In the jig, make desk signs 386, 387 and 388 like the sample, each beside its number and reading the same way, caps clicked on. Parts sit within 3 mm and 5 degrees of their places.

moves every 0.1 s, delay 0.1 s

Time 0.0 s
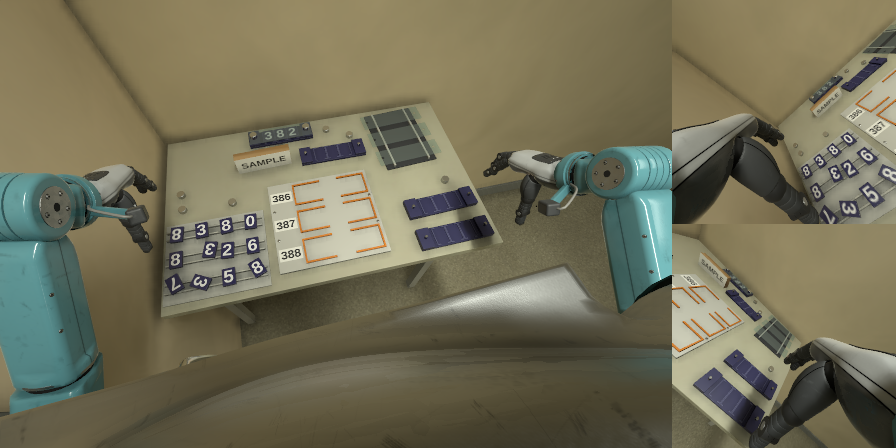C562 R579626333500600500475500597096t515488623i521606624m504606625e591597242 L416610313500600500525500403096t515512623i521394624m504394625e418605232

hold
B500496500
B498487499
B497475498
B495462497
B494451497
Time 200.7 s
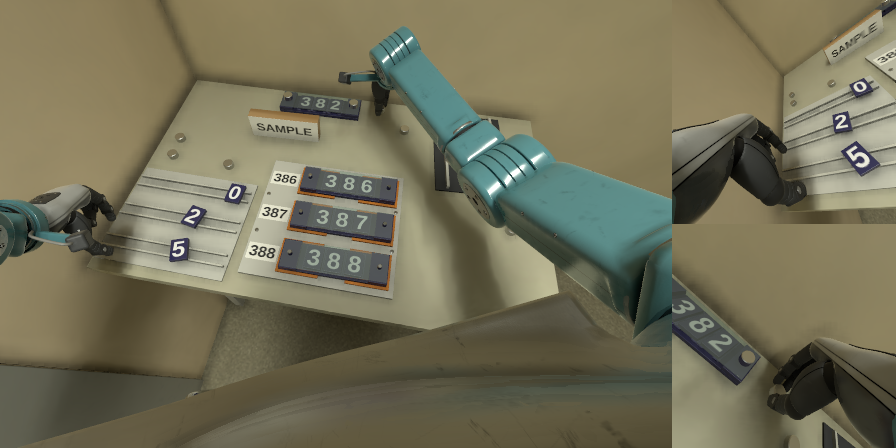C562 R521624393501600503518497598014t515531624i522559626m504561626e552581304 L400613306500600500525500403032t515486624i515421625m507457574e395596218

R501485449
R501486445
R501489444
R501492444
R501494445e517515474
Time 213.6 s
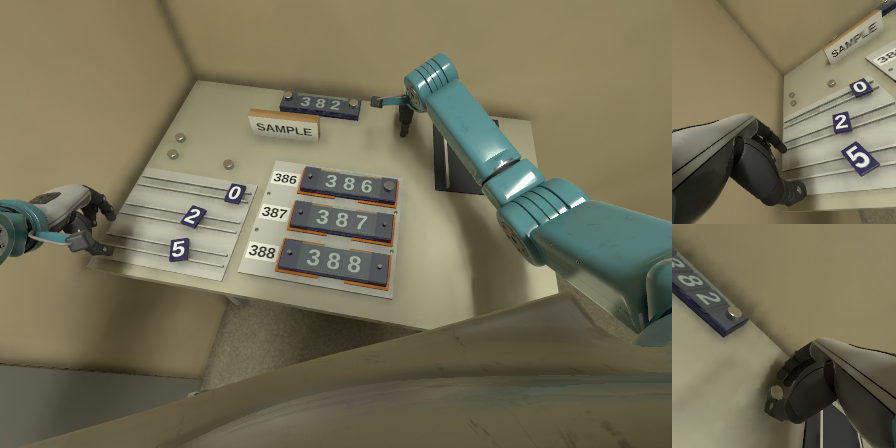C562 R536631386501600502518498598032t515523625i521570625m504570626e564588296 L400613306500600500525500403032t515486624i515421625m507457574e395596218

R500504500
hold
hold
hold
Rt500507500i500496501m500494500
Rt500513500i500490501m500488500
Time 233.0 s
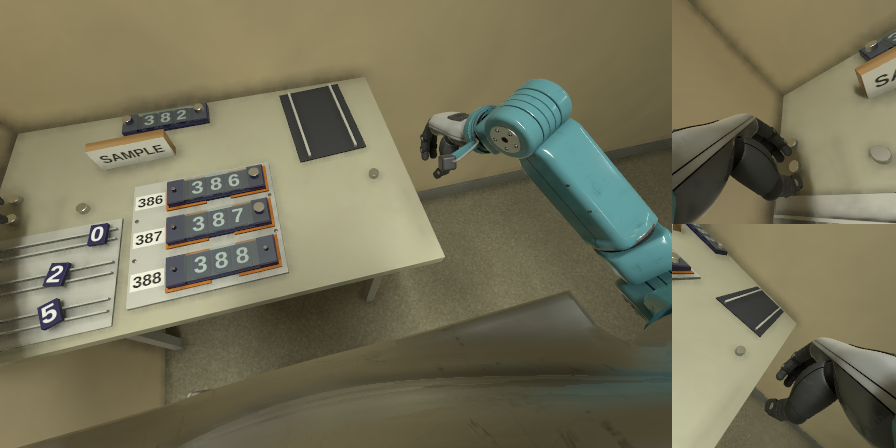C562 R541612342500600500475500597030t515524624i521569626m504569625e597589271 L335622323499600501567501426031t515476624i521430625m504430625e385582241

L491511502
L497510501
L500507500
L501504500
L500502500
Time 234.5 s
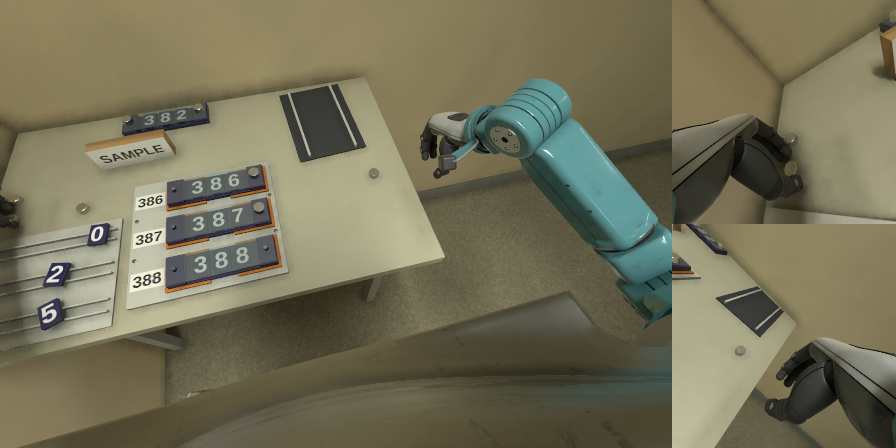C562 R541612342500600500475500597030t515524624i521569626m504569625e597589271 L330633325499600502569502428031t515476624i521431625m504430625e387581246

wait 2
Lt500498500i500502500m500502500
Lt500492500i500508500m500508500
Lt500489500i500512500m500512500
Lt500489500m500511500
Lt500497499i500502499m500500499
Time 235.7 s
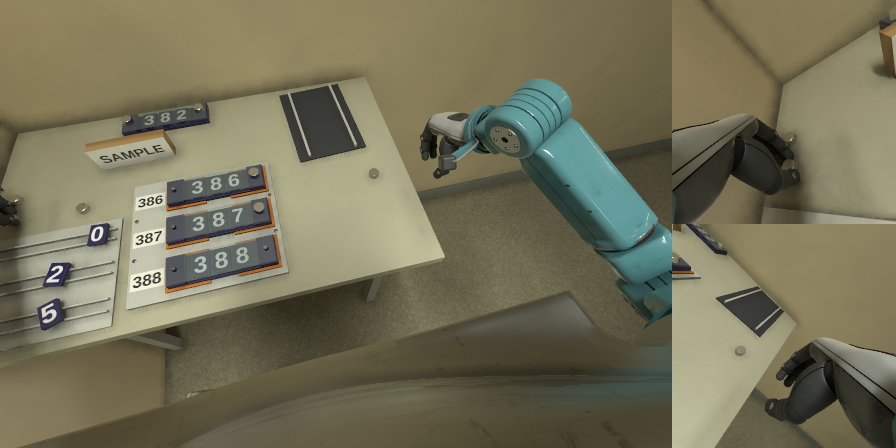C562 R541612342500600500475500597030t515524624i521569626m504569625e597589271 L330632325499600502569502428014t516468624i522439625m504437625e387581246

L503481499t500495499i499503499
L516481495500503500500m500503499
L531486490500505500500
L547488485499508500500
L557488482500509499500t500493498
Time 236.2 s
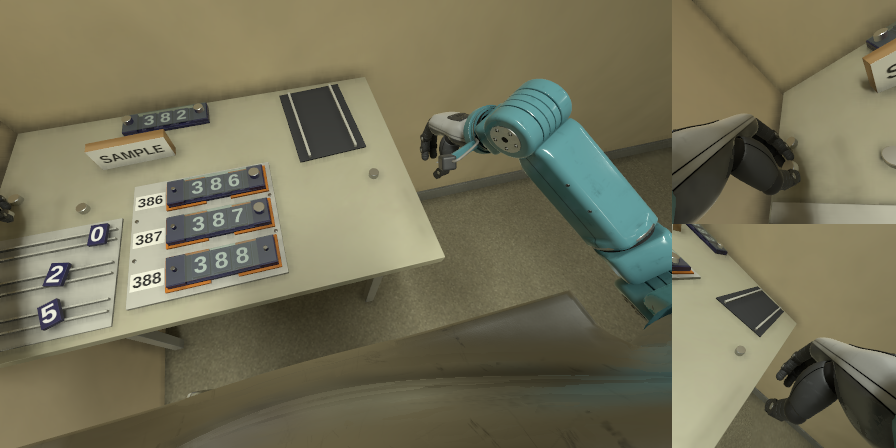C562 R541612342500600500475500597030t515524624i521569626m504569625e597589271 L339624322498600502565503424014t515469624i521440625m504438625e387586236

L562489480500510499500i500503499
L563490480499510499500t500492498i500504499
L563491481499510499500
L563492481500511499500
L563494481500511499500t499493498
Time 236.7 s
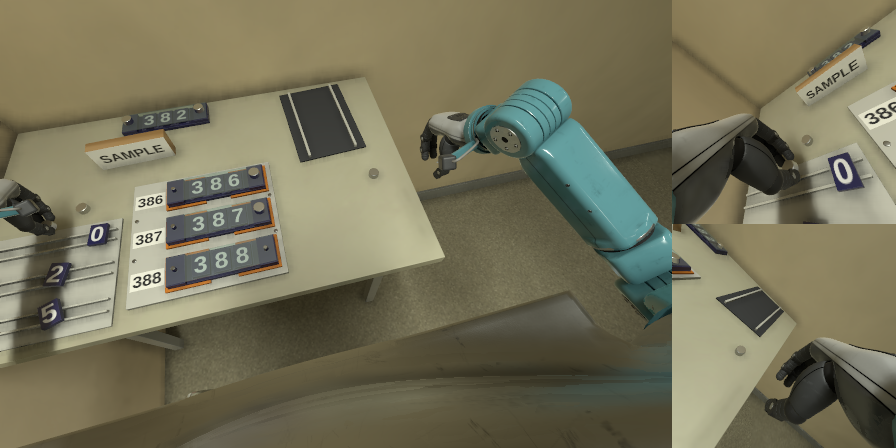C562 R541612342500600500475500597030t515524624i521569626m504569625e597589271 L371618312498600502551503414014t515468624i521440625m504438626e393594220

L563495481499510499500
L562497481499510499500
L562498480499510499500
L563500480499511499500
L560502482500510499500
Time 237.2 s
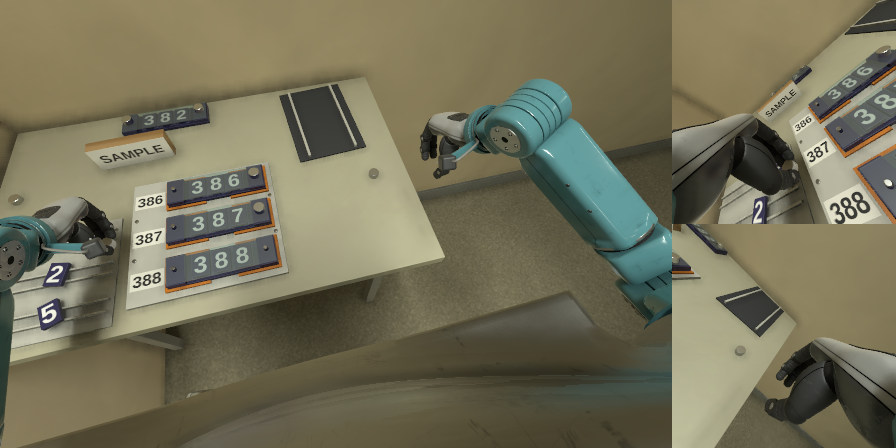C562 R541612342500600500475500597030t515524624i521569626m504569625e597589271 L404616301499600502534502406014t515468624i521440625m504438626e402599212

L548505485500508499500
L533507490500506500500
L517509495
L506510498499501499500m501504498
L501508500
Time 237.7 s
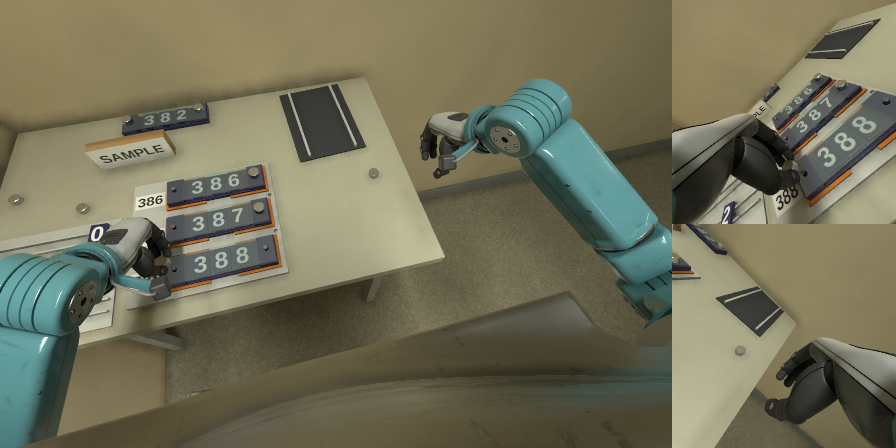C562 R541612342500600500475500597030t515524624i521569626m504569625e597589271 L423620295499600502524502403014t515468624i521440625m504438626e407602208

L500504500
L500502500
hold
hold
hold
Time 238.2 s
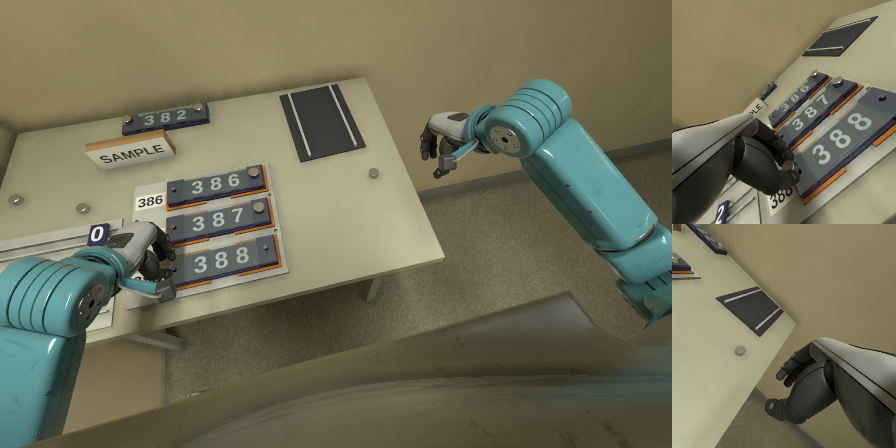C562 R541612342500600500475500597030t515524624i521569626m504569625e597589271 L423621295500600502524502403014t515468624i521440625m504438625e408602207

hold
L500502502
L500504503
L500505502
L500504500
L500505499
L500506500
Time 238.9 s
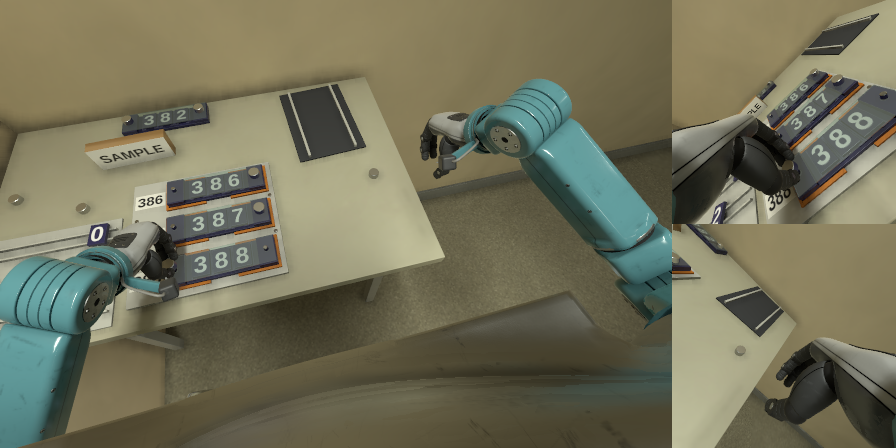C562 R541612342500600500475500597030t515524624i521569626m504569625e597589271 L423623296500600502524502403014t515468624i521440625m504438625e408602207

hold
L500502501
L501502500
L501502499
L500502499t501492498i500503499m500504499
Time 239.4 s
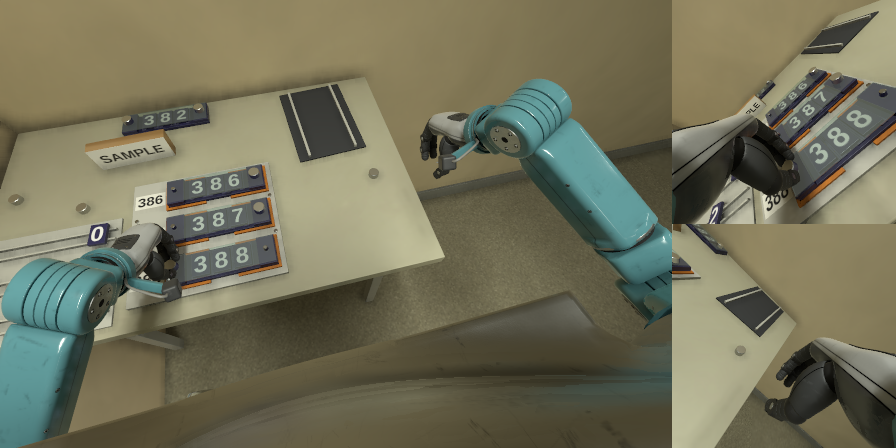C562 R541612342500600500475500597030t515524624i521569626m504569625e597589271 L423625296500600502524502403014t514469624i521440625m505438625e408602206

L498501500
L499501500
hold
hold
hold
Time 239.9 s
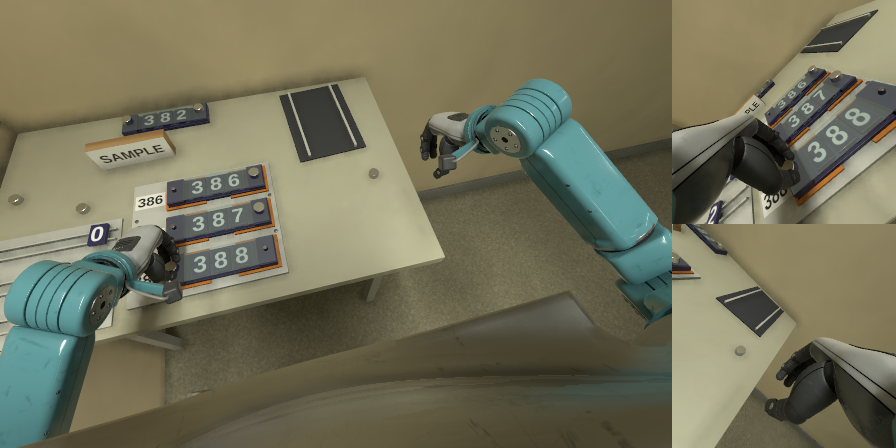C562 R541612342500600500475500597030t515524624i521569626m504569625e597589271 L423625296500600502524502403014t515468624i522440625m504438625e408602206

hold
Lt500496499i500501499m500502499
Lt500501500i500501500m500501500
Li500499500m500499500
Lt500502500i500498500m500498500
Lt500502500i500497500m500497500
Lt500503500i500497500m500497500
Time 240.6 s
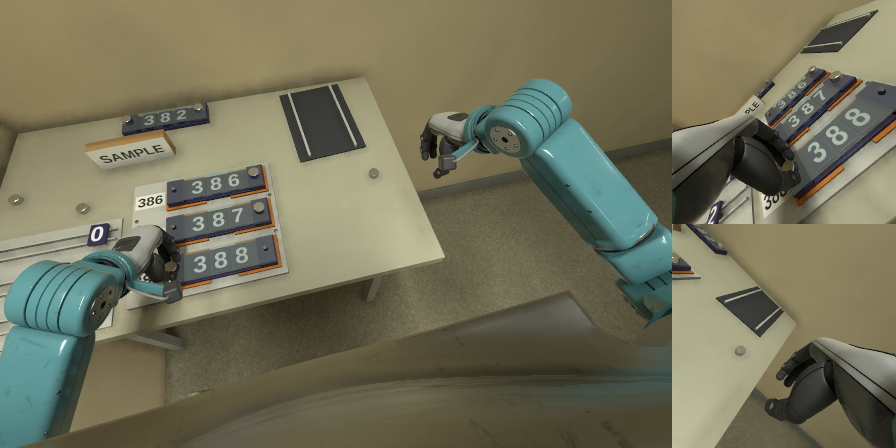C562 R541612342500600500475500597030t515524624i521569626m504569625e597589271 L423625296500600502524502403018t515471624i522439625m504436626e408602206

Lt500505500i500493500m500494500
Lm500496500
hold
hold
L500497500
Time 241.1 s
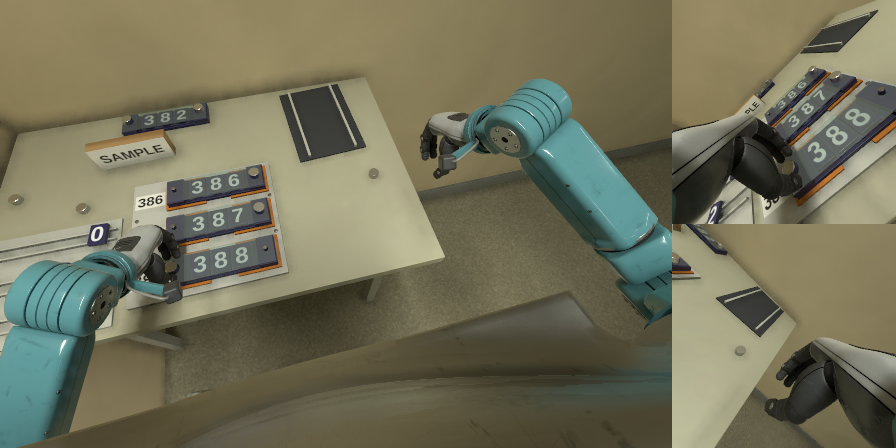C562 R541612342500600500475500597030t515524624i521569626m504569625e597589271 L423625296500600502524502403029t515475624i522431625m504431626e408602206

L500492500
L498491507i499500500
L493495518499500500500
L492500520498500500500
L495504511
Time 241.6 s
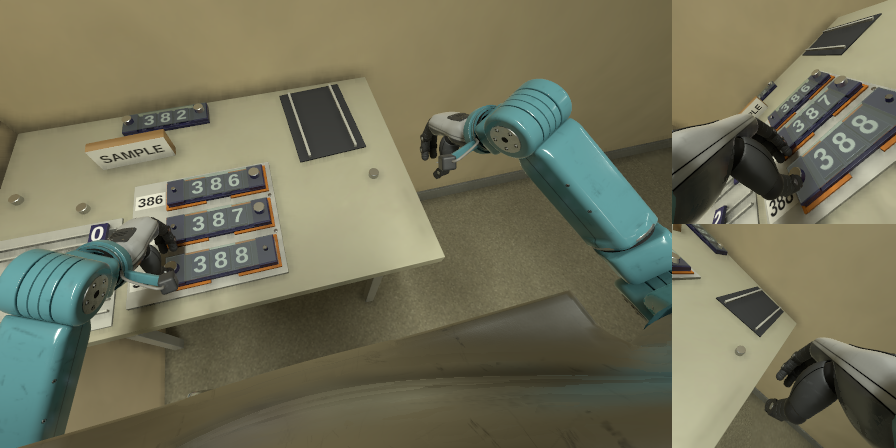C562 R541612342500600500475500597030t515524624i521569626m504569625e597589271 L421622301500600501524501403029t515476624i521431625m504431626e407602213

L499506503
L500507500
L500508500
L500509499
Lt501499500
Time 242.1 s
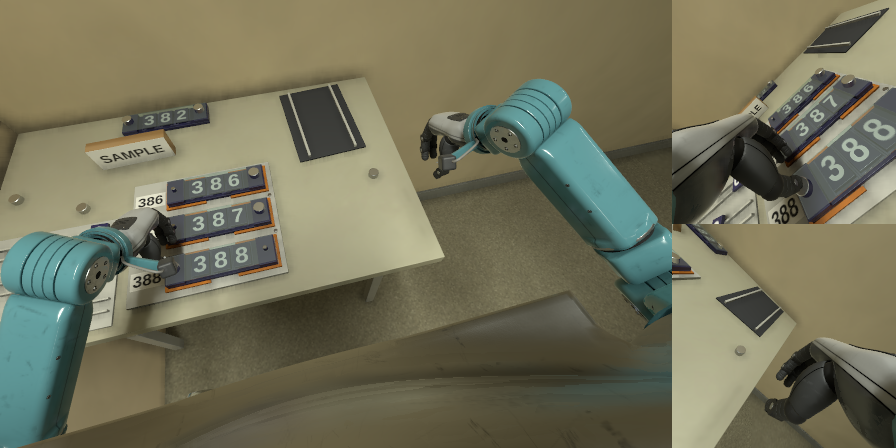C562 R541612342500600500475500597030t515524624i521569626m504569625e597589271 L420624303500600500523500403030t514476624i521431625m504431626e407602214

hold
L500507499
L500502499
L500499499t502499501
L500496500
L502496493
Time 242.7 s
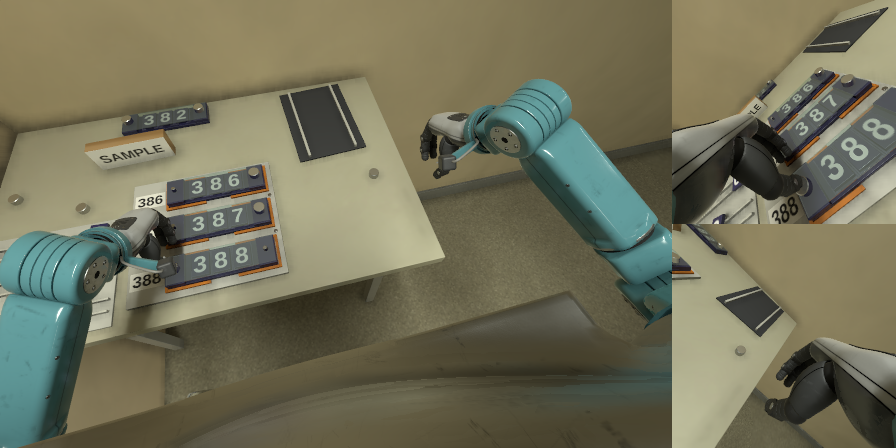C562 R541612342500600500475500597030t515524624i521569626m504569625e597589271 L421623302500600499523499403029t516475625i521431625m504431626e407602214

L506498482t499500500
L507504480
L504509489t499501500
L501510497
L500507500
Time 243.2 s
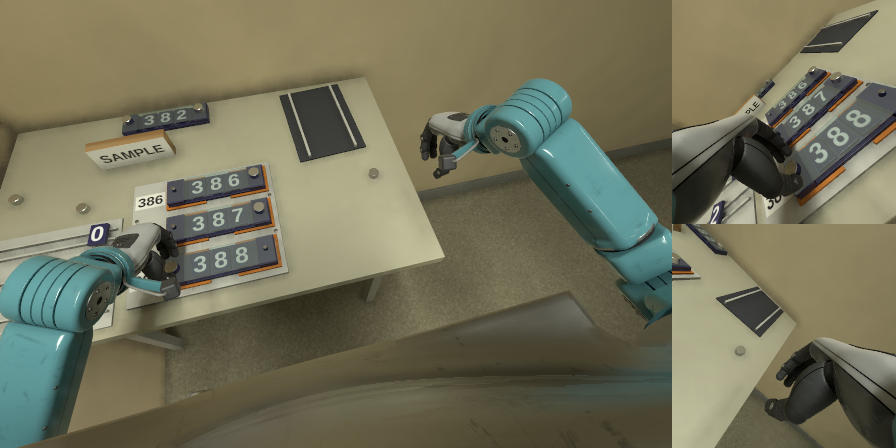C562 R541612342500600500475500597030t515524624i521569626m504569625e597589271 L423625296500600500524500403029t515475625i521431625m504431626e408602207

L500504500
hold
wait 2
Lt500493500i500505501m500506500
Lt500488500i500510501m500512500
Lt500491500i500509500m500509500
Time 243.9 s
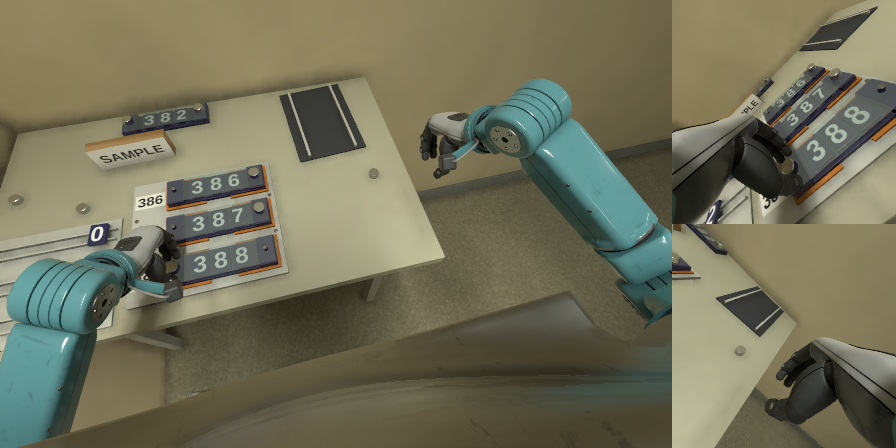C562 R541612342500600500475500597030t515524624i521569626m504569625e597589271 L423626296500600500524500403024t515473625i521433626m504434626e408602206

Lt500494499i500504499m500503499
Lt501492497i500502498m500502498
hold
L500499500t500495498i500501499
L500498501t500496499
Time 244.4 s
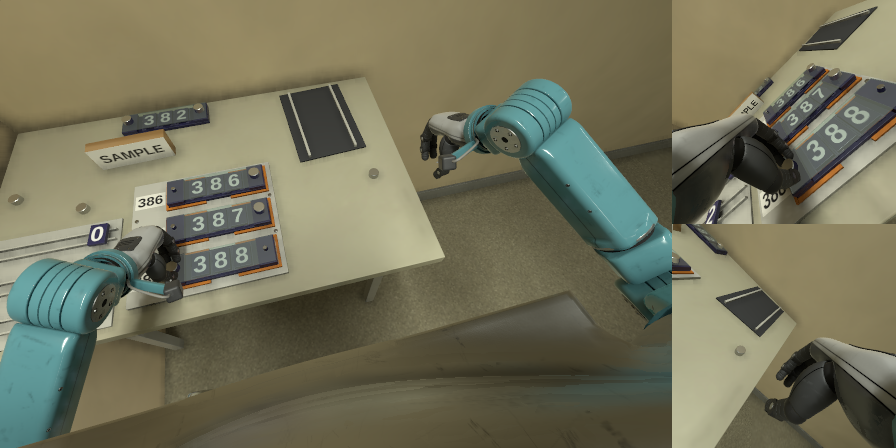C562 R541612342500600500475500597030t515524624i521569626m504569625e597589271 L423626296500600500523500403015t515468624i521438625m504437626e408602206

L500497501
L500497500
hold
hold
hold
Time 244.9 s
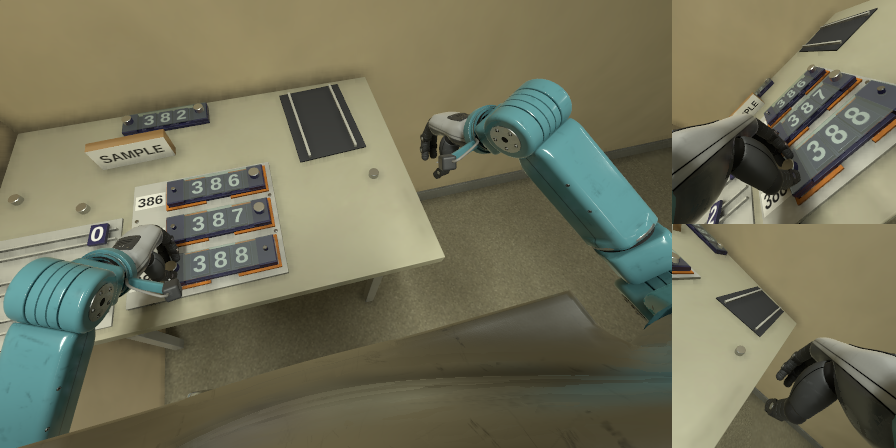C562 R541612342500600500475500597030t515524624i521569626m504569625e597589271 L423625296500600500523500403016t515469624i521438625m504437626e408602207

hold
L500501500
L500502500
L500502500
L500502500
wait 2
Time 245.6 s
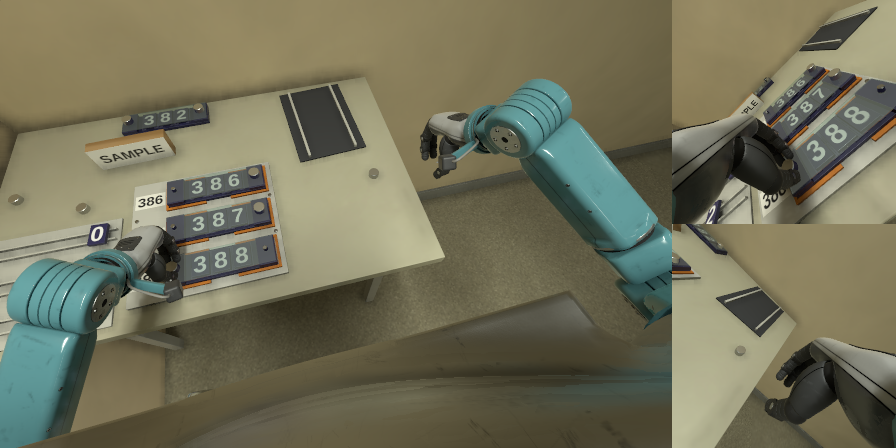C562 R541612342500600500475500597030t515524624i521569626m504569625e597589271 L423626296500600500523500403016t515469624i521438625m504437626e408602206

hold
R493500503i500501499m500501500 Lt500498499i500501500m500501499
R484502506 L500499500t501500500i500500501m500501500
R472508510i500501500 Lt500501500i500499500m500499500
R464513513501501500500 L500496500t500502500i500498500m500498500
R460518514 L499488500t500502500i500497499m500497500
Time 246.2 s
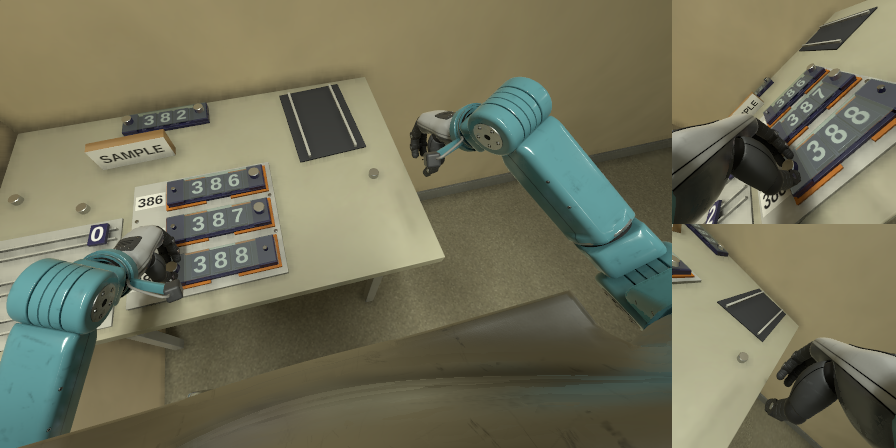C562 R533615345500600500475500597031t515524624i521570625m504570625e588592277 L423626296500600500524500403018t515470624i521437625m504436626e408602207

R461521513502501501500 L496480502t500503500i500497500m500497500
R469520510 L486478507t500505500i500495500m500495500
R478518507 L473481512
R489514504 L461482517500499500500
R496511501 L454483520
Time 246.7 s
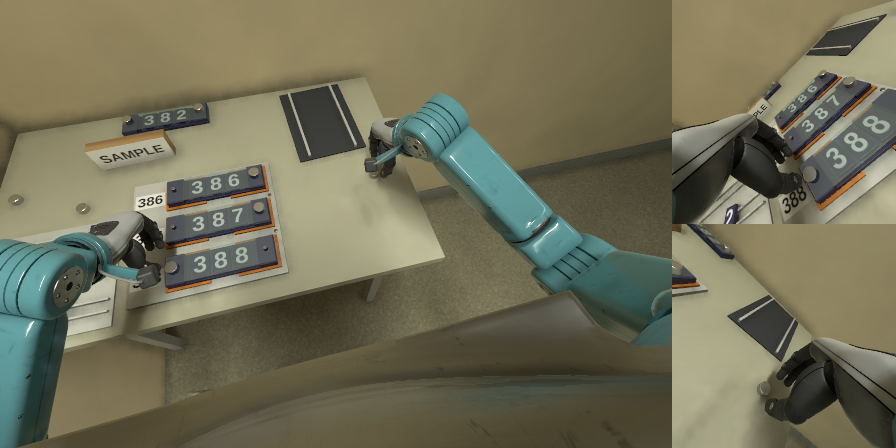C562 R516624351499600502477498597031t515524624i521570625m504570625e575597280 L415616299500600500524500403028t515475624i521431625m504431626e402600214

R500507500 L461488517500499500500
R501504500 L472495512
R501502500 L486499506
L495500502
R500500500
